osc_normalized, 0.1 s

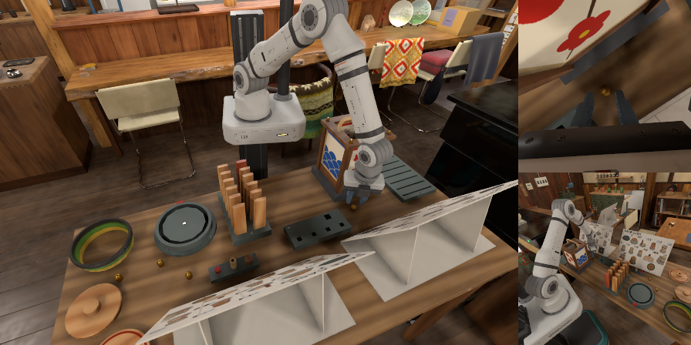R 499 314 51, -12 4 -99, 27 96 1, 32. Base. Camera 1044 -35 693, -74 4 -67, 7 100 -2

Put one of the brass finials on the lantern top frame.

[0.001, -0.002, -0.063, 0.000, 0.000, 0.000, 0.42, 0.000, 0.000, 0.000]
